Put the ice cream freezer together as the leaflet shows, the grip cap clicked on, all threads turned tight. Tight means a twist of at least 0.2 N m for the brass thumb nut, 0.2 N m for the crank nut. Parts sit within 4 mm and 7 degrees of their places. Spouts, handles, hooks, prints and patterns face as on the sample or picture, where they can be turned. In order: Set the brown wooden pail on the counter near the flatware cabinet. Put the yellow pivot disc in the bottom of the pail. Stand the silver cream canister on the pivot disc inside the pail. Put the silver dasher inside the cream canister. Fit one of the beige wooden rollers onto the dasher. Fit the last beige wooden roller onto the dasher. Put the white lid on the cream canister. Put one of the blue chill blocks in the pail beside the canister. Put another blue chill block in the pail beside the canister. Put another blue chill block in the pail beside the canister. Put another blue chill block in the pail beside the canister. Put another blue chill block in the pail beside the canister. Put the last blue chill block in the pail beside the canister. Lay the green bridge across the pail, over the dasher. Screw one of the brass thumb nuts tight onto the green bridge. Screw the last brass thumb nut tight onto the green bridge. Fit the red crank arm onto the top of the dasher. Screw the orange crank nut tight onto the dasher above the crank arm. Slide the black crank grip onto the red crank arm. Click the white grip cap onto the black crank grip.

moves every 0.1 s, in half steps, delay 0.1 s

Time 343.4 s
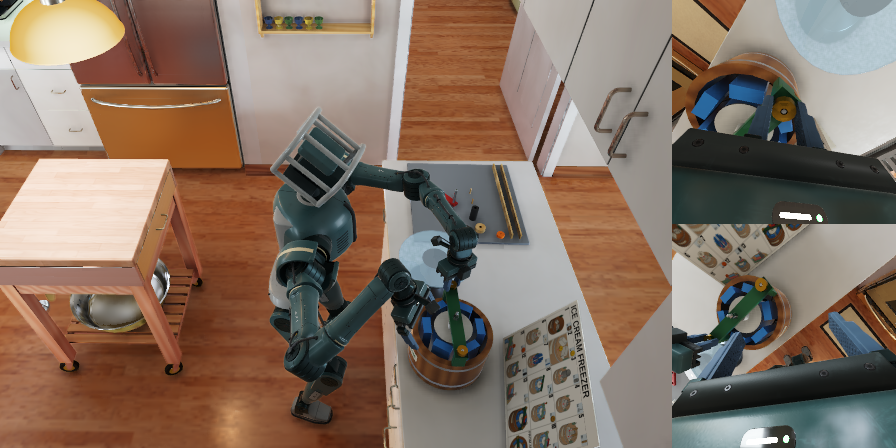C547 R557787425541591493453515413110e483783401 L588822483501600500588500548029e565782554

hold
hold
hold
L500500500501496498500
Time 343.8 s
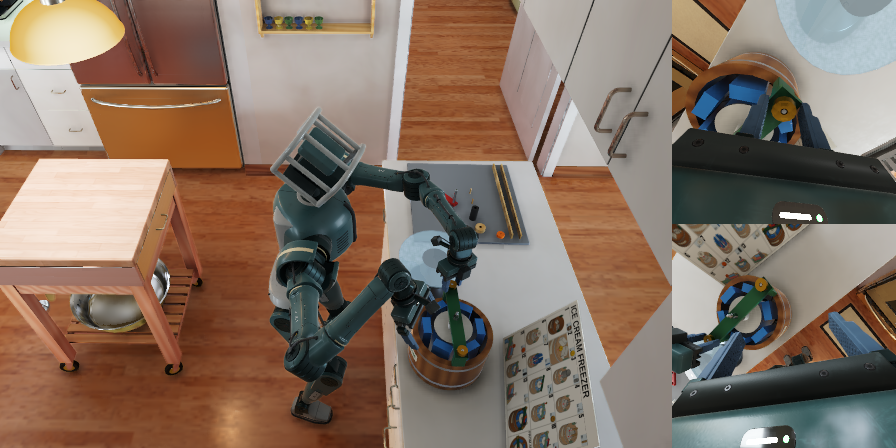C547 R557787425541591493453515413110e483783401 L588822483501600500588500548040e565782554

L500500500500484500500
L500500500500466500500e496494498
L500500500500436500500
L500500500500412500500
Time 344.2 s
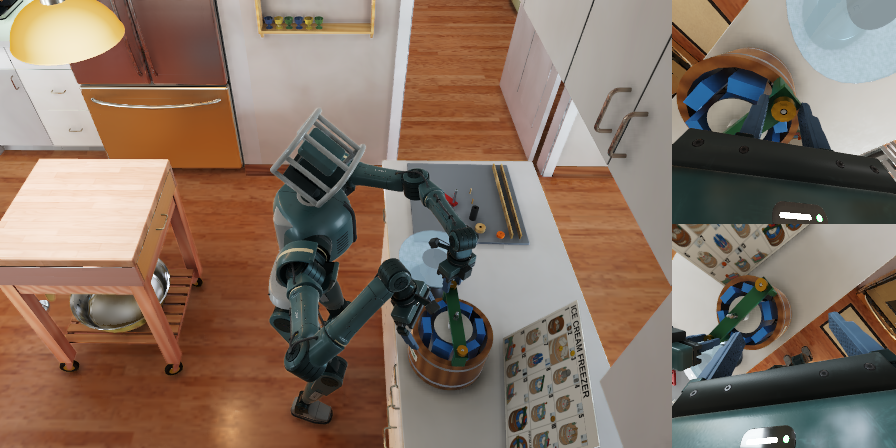C547 R557787425541591493453515413110e483784401 L588822483501600500577499564040e565781554

L500500500500400500500e500494500
L500500500500394500500
L498500499498394499500
L498502499498396499500e499494502
